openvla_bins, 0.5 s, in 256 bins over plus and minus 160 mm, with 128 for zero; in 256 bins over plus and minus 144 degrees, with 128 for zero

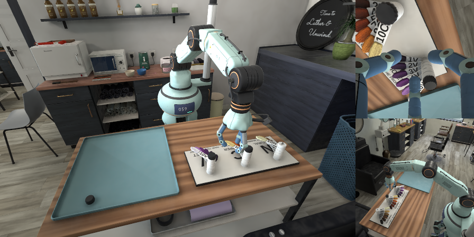R 207 96 625, 4 85 53, -71 39 -58, 43, tips 0 -30 147, 26 15 146, -26 15 147. Base. Camera 567, -3 -85 -53

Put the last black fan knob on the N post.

41 144 109 127 100 111 77 128 128 128 128 128 128 128 128 128 128 128 128
